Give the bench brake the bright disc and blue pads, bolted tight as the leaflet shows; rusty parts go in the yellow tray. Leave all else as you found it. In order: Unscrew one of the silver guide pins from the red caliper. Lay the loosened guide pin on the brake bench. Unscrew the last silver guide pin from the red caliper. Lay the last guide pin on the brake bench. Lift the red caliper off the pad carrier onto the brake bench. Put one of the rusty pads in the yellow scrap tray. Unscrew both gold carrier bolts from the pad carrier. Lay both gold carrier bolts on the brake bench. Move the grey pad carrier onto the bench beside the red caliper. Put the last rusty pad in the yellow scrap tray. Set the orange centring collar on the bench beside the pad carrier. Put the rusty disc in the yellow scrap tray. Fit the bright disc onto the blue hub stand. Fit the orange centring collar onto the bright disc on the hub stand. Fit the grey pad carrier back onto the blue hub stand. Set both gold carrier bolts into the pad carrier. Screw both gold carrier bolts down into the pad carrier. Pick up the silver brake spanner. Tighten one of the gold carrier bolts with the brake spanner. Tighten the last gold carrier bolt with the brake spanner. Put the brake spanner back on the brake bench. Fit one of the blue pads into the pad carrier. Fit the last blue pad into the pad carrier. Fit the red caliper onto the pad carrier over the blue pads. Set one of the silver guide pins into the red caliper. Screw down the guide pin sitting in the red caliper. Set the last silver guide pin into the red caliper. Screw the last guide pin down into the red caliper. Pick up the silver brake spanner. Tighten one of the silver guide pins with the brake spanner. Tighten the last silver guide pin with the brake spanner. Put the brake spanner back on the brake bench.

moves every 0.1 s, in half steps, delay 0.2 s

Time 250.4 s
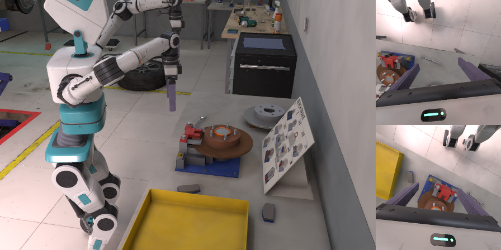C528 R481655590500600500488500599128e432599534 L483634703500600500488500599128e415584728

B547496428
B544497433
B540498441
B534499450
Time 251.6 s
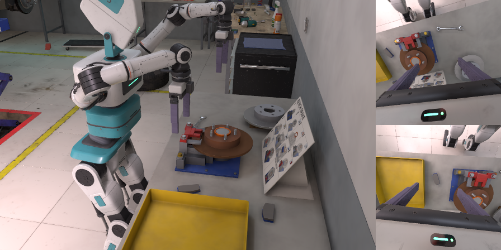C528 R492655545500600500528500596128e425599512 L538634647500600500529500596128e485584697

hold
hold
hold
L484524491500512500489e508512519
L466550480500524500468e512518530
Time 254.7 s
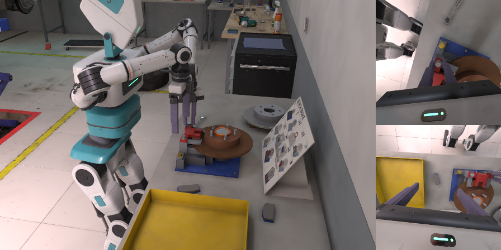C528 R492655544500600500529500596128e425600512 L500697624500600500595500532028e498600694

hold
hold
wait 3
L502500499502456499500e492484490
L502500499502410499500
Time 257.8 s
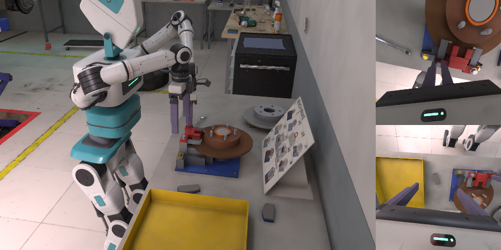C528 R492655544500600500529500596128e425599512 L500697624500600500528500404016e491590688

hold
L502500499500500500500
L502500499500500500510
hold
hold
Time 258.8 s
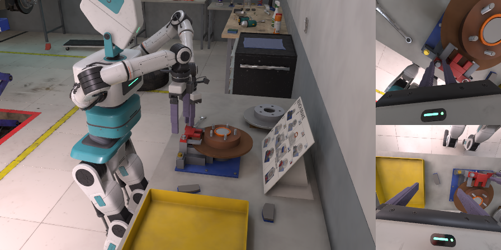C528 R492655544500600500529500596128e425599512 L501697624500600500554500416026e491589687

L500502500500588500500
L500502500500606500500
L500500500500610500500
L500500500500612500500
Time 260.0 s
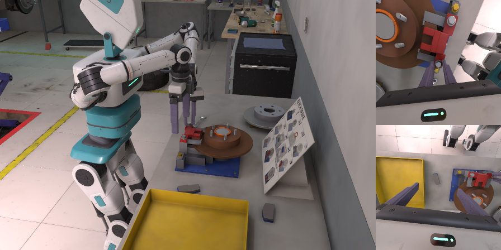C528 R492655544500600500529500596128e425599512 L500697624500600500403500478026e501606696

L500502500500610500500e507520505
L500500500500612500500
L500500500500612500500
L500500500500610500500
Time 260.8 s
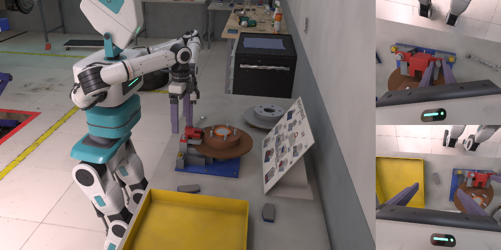C528 R492655544500600500529500596128e425600512 L500697624500600500498500600026e504615698

L500500500500522500500
L499500498500504500500
hold
hold
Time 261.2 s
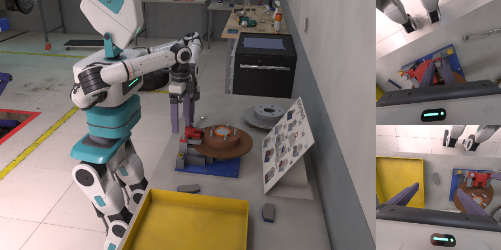C528 R492655544500600500529500596128e425600512 L500697624500600500546500589016e505617698

L500500500500492500500
L500500500500452500500e496486497
L500500500500408500500
L500500500500390500500
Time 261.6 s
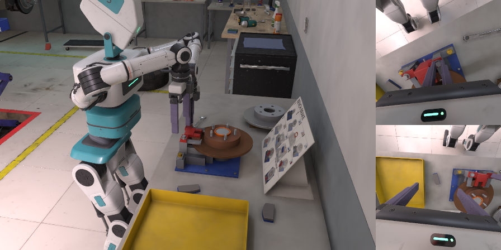C528 R492655544500600500529500596128e425600512 L500697624500600500546500589016e505617698

L499500498500386500500e494480497
L499500498500386500500
L499500498500386500500
L499500498500386500500e492476493
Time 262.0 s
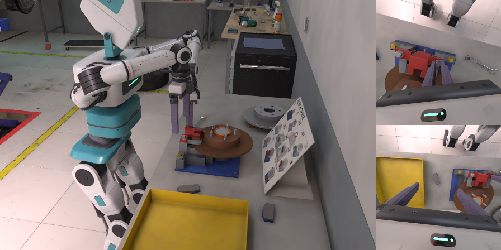C528 R492655544500600500529500596128e425599512 L500697625500600500481500598016e504613698

L499500498500386500500
L501500497500386500500
L501500497500386500500e490476490
L501500497500386500500
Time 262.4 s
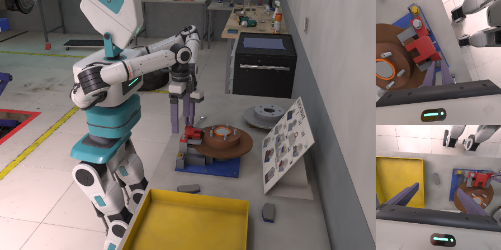C528 R492655544500600500529500596128e425599512 L500697625500600500413500549016e502609697

L501500497500386500500
L501500497500386500500e486472487
L503500496500386500500
L503500496500384500500
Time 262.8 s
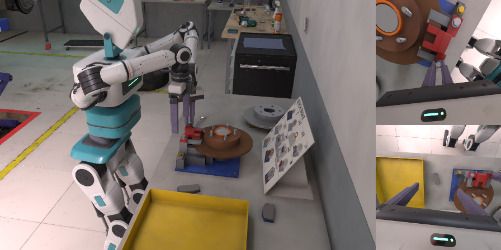C528 R492655544500600500529500596128e425599512 L500696625500600500410500457016e500604695

L504500498500384500500
L504500498499386498500e479464482
L504500498502386499500
L504500498502386499500
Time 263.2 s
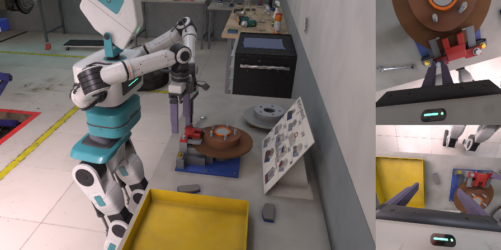C528 R492655544500600500529500596128e425600512 L500696625500600500464500407016e497598693

L504500498501386497500
L503500501501386497500e483480486
L503500501502394499500
L503500501500434500500
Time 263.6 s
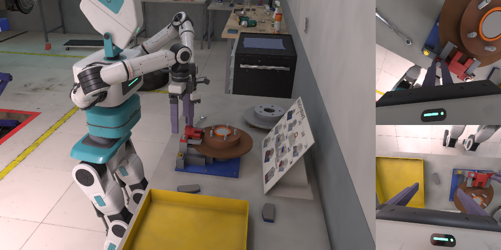C528 R492655544500600500529500596128e425599512 L500696624499600500547500412016e492590688

L503500501500476500500
hold
hold
L503500501500500500510
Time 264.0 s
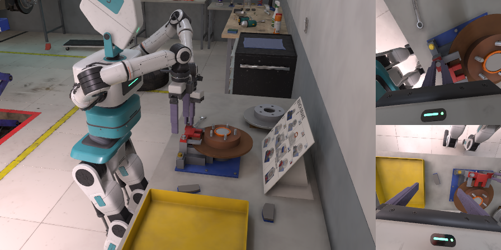C528 R492655544500600500529500596128e425599512 L500696624500600500590500456016e490588687

hold
hold
hold
hold
hold
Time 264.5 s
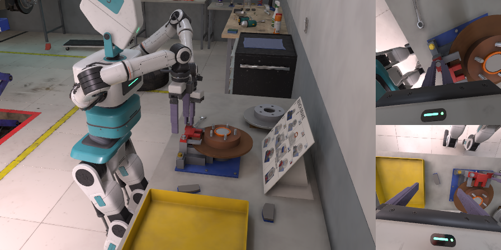C528 R492655544500600500529500596128e425599512 L500696624500600500590500457025e490588687

L499500498500528500500
L500500500500574500500
L498502501500604500500
L500502500500614500500
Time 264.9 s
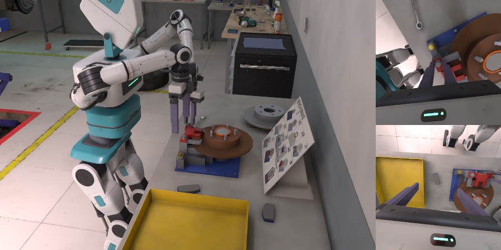C528 R492655544500600500529500596128e425599512 L500696624500600500589500454026e490589687

L500500500500616500500
L500500500499616498500
L500500500499616498500
L500500500500614500500e515526510
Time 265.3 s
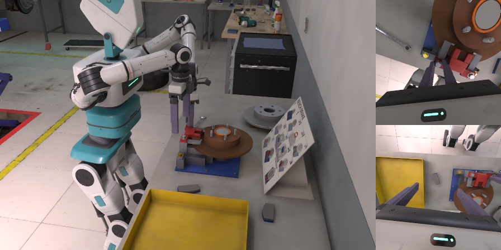C528 R492655544500600500529500596128e425599512 L500696624500600500532500405026e496596692

L500500500500614500500
L500500500500616500500
L500500500500616500500e511526508
L500500500500616500500
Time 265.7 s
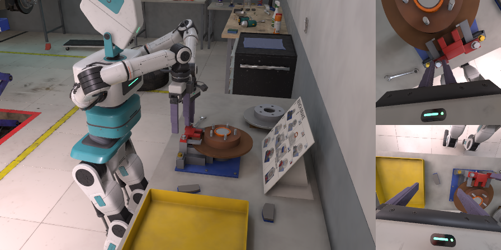C528 R492655544500600500529500596128e425599512 L500696624500600500439500421026e499602695

L500500500500616500500
L500500500500616500500e509520504
L500500500500614500500
L500500500500614500500
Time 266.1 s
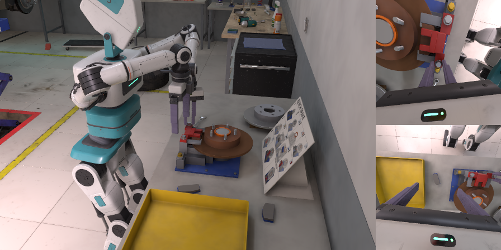C528 R492655544500600500529500596128e425600512 L500696624500600500400500496026e502608697

L500502500500616500500
L500502500500616500500e504516500
L500500500500616500500
L500498500502616499500
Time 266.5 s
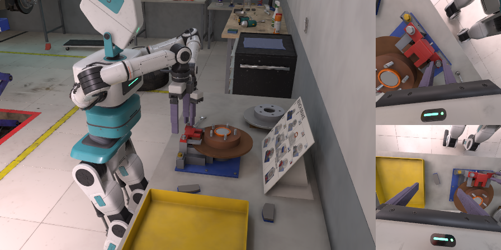C528 R492655544500600500529500596128e425599512 L500696624500600499433500574026e504613698

L500500500502616499500
L499502498500616500500e504514500
L500500500500616500500
L500500500500616500500
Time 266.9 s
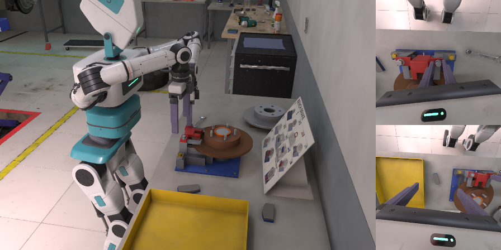C528 R492655544500600500529500596128e425600512 L500696624500600500502500600026e505617698

L500500500500588500474
L500500500500542500500
hold
hold
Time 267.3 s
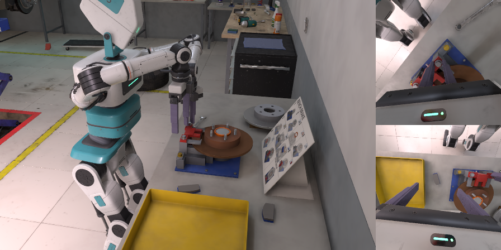C528 R492655544500600500529500596128e425599512 L500696624500600500580500560026e506620699

hold
hold
L500500500500474500500
L500500500500428500500e496484497
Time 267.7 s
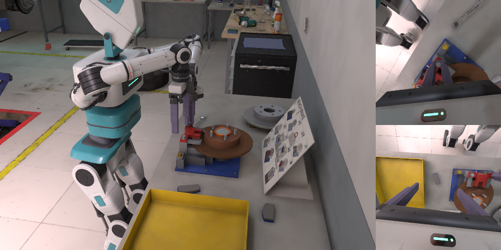C528 R492655544500600500529500596128e425599512 L500696624500600500583500556016e506621699

L500500500500396500500
L500500500500386500500
L500500500500384500500e495482496
L500500500500384500500
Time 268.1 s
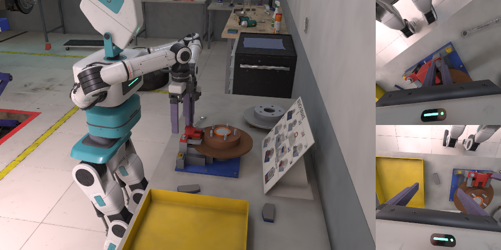C528 R492655544500600500529500596128e425599512 L500696624500600500549500587016e505618699

L500500500500384500500
L500500500500384500500e493480495
L499500498500384500500
L499500498500384500500
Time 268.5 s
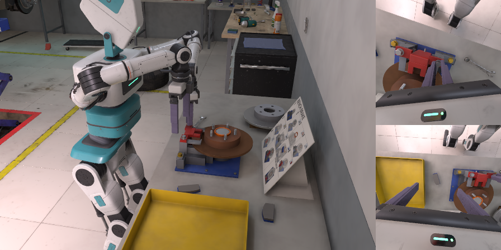C528 R492655544500600500529500596128e425599512 L500696625500600500465500594016e504615698

L501500497500384500500e493476495
L501500497500386500500
L501500497500384500500
L501500497498384501500e490476494
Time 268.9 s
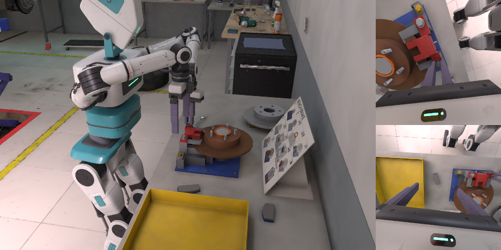C528 R492655544500600500529500596128e425599512 L500696625500600500406500533016e503610697

L501500497500384500500
L501500497500384500500
L502500499499384498500
L502500499499386498500e483468489
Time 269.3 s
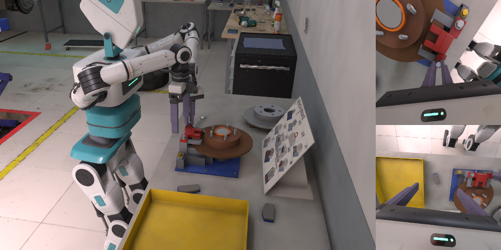C528 R492655544500600500529500596128e425599512 L500696625500600500414500449016e501605696

L502500499500384500500
L502500499500384500500
L502500499499384498500
L502500499502384499500
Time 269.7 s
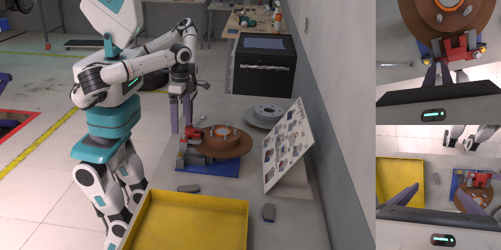C528 R492655544500600500529500596128e425600512 L500696624500600500483500401016e497599693

L502500499500384500500e476464477
L502500499500384500500
L502500499502412499500
L503500501502458499500
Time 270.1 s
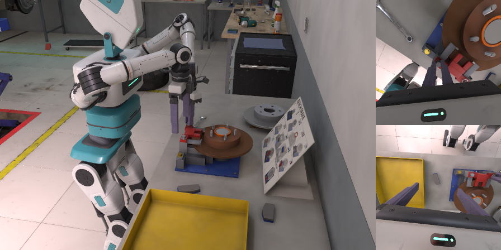C528 R492655544500600500529500596128e425599512 L500696624500600500565500424016e493592690

hold
hold
L502500499500500500510
hold
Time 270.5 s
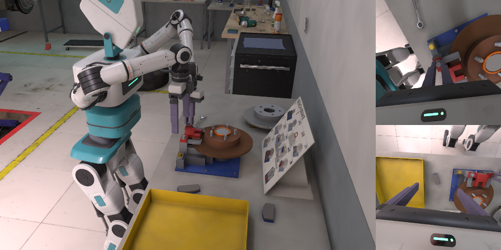C528 R492655544500600500529500596128e425599512 L500696624500600500590500456016e490589687

hold
hold
L498502501500510500500
L498500501500550500500
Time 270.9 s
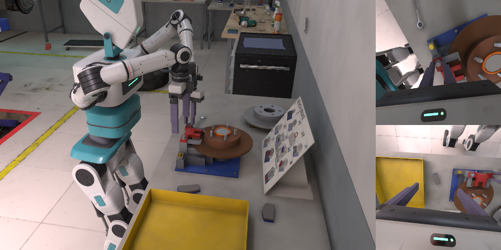C528 R492655544500600500529500596128e425599512 L500696624500600500590500457025e490589687

L499500503500592500500
L500500500500612500500
L500500500500616500500
L502500499500616500500
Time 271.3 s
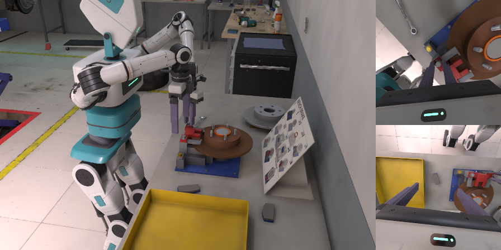C528 R492655544500600500529500596128e425599512 L500696624500600500569500428026e493592689

L500500500500616500500e517528514
L500500500500616500500
L500500500500614500500
L500500500498614501500e513526511
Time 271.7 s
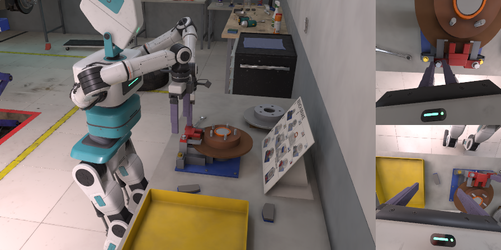C528 R492655544500600500529500596128e425599512 L500696624500600500489500401026e498599693

L500502500498616501500
L500502500500616500500
L500500500500616500500
L500498500500616500500e508520507
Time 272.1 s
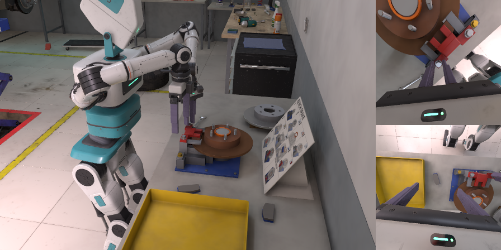C528 R492655544500600500529500596128e425599512 L500696624500600500417500445026e501605696

L500500500500616500500
L500502500500616500500
L500500500500614500500e506518506
L500500500500614500500
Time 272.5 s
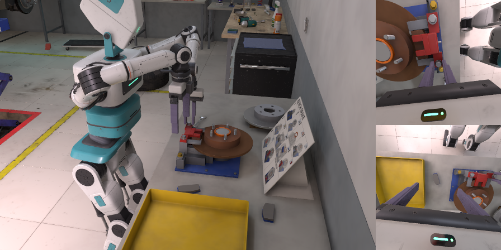C528 R492655544500600500529500596128e425599512 L500696624500600500404500528026e503610697

L499500498500616500500
L500500500500616500500e505516502
L500500500500616500500
L500500500500616500500
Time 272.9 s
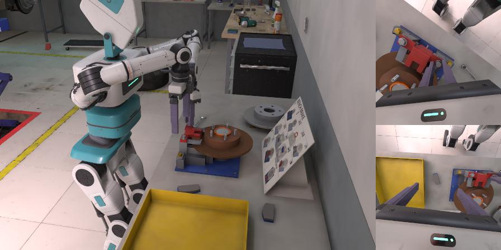C528 R492655544500600500529500596128e425599512 L500696624500600500460500592026e504615698

L500500500500616500500e503514501
L500500500500616500500
L500500500500608500474
L500500500500566500500
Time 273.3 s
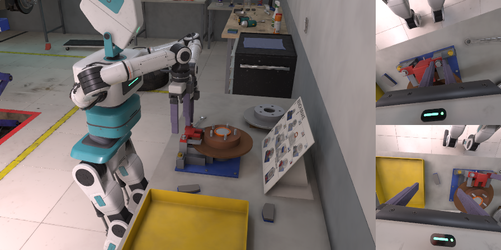C528 R492655544500600500529500596128e425599512 L500696624500600500534500594026e505618699

L500500500502524499500
hold
hold
hold
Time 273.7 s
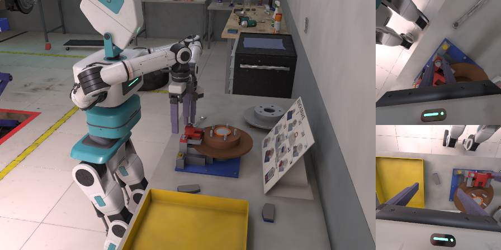C528 R492655544500600500529500596128e425600512 L500696624500600500583500556022e506621699

L500500500500490500500
L500500500500450500500e497488499
L500500500500408500500
L500500500500390500500
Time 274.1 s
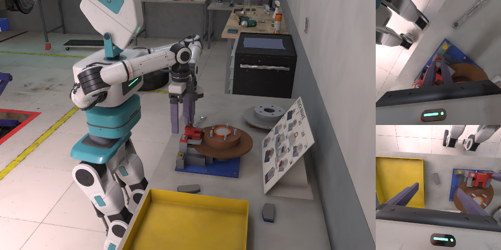C528 R492655544500600500529500596128e425600512 L500696624500600500583500556016e506621699

L500500500500386500500e496482500
L500500500500384500500
L500500500500384500500
L500500500500384500500e494480497
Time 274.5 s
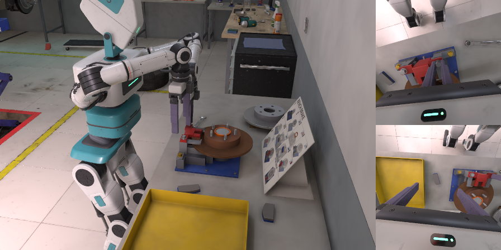C528 R492655544500600500529500596128e425599512 L500696624500600500530500596016e505617698

L499500498500384500500
L499500498500384500500
L499500498500384500500
L501500497500386500500e492476493
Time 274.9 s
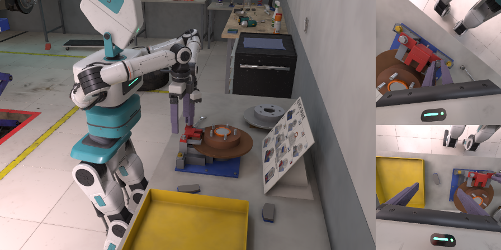C528 R492655544500600500529500596128e425599512 L500696625500600500446500584016e504613698

L501500497500386500500
L501500497500384500500
L501500497500384500500e489474492
L501500497500384500500
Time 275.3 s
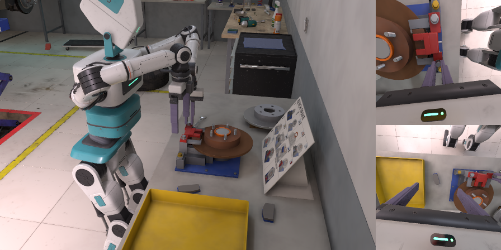C528 R492655544500600500529500596128e425599512 L500696625500600500400500502016e502609697

L501500497500384500500
L502500499500384500500
L502500499500384500500e483468486
L502500499500384500500
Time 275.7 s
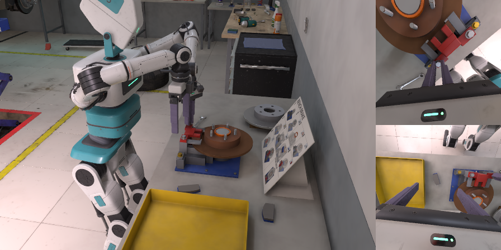C528 R492655544500600500529500596128e425599512 L500696625500600500434500425016e500603695

L502500499502392499500
L502500499502434499500
L502500499500476500500
hold
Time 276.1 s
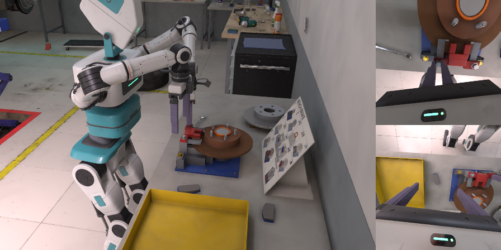C528 R492655544500600500529500596128e425599512 L500696624500600500513500401016e496597693

hold
R500510513500534500492 L502482499
R502522529500570500485 L502460499
R501524536500582500500e508484514 L500442500
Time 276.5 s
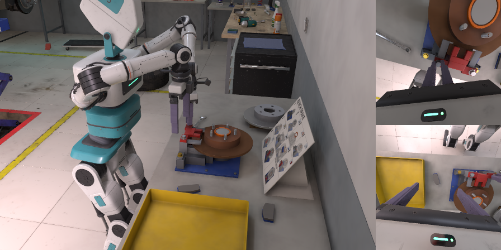C528 R492655544500600500529500596128e425599512 L500696624500600500524500403016e496596692

R501524536500584500477e507480517 L507438508499506498500
R502524533500584500500e507482517 L532460546499528498500
R503524535500582500488e508484519 L559498584500552500500
R504524537500582500500e508482519 L574542585501562502500
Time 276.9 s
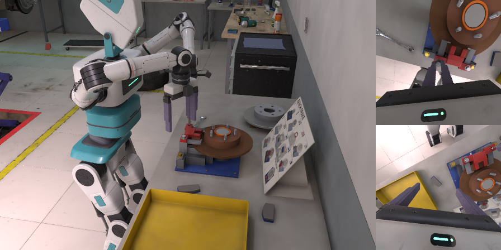C528 R492659550500600500570500571120e427596515 L500687624500600500523500403016e493593696

R503524535502584499492e509480520 L578574564502564499500
R501524531502584499500e510480522 L579592545502566499500
R499524532500584500493e512480526 L576598538502564499500
R501524536500582500500e514486522 L562592530499550498500
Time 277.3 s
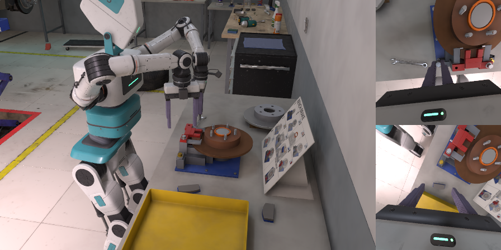C528 R493665559500600500600500508089e429592519 L516691641500600499480499402016e496603711

R501524536502582499492e518498515 L541578521499534498500
R502524533502584499500 L521552509501518497500
R501524531500584500492 L507530501
R502524533500584500500e519494522 L502516499499502498500
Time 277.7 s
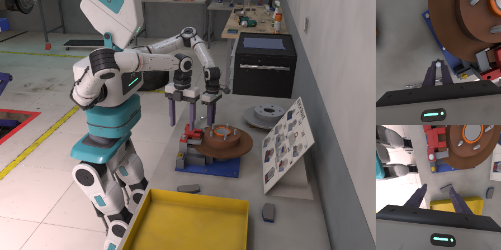C528 R493670565500600500589500455074e432589524 L528709648499600500447499415016e501616712

R501524536500582500493e521504514 L499514498
R502524533500582500500e520496521 L499512498
R503524535502584499492e517492527 L499510498
R501524536500584500500e516490530 L500506500
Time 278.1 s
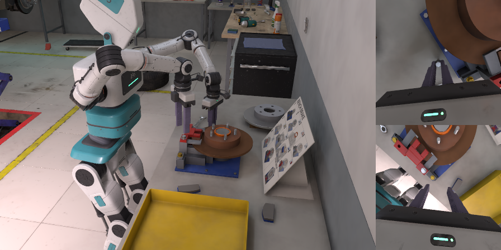C528 R493676574500600500538500408059e436588529 L530716648500600500442500418016e502618711

R500524534500584500492e520500523 L500502500500500500512
R502524533499584498500e518498524
R502524533500582500493e518492533
R502524533500582500500e519496531
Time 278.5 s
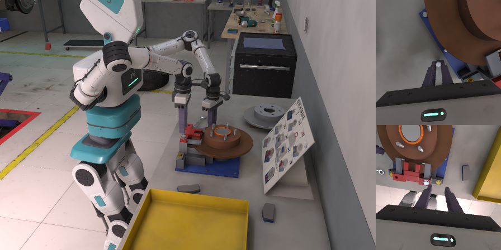C528 R493681581500600500476500403043e440587535 L529717648500600500442500418016e502619711

R503524535500584500492e517496532
R502524533500584500500e517494536 L500500500
R501520531499578498500e515498528
R500514521502548499500
